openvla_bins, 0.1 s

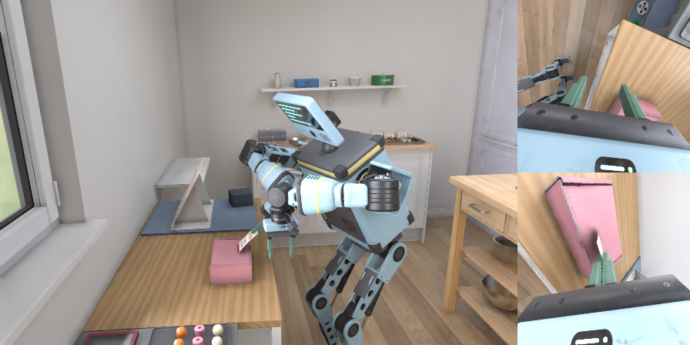R -14 230 1491, -76 64 14, -65 -73 -23, 0. L 75 272 1274, 2 96 26, -99 6 -15, 60. Base. Camera 1567, -3 -96 -27

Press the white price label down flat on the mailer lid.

118 125 127 128 127 132 0 128 128 128 128 128 128 139 128 128 128
